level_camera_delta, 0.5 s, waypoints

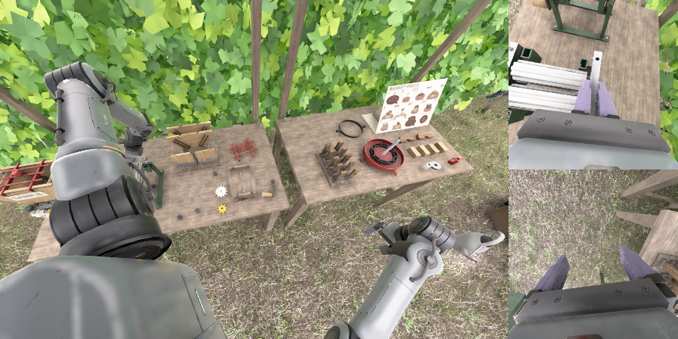R 465 681 75, 0 100 0, -54 0 84, 94. L -641 722 467, -63 77 -13, -21 0 98, 15. Base. Head 57 60. Camera 904, 0 87 50, 100 0 0

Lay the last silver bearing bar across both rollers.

R500500500 L501505501500500499485 B500500500 E500500
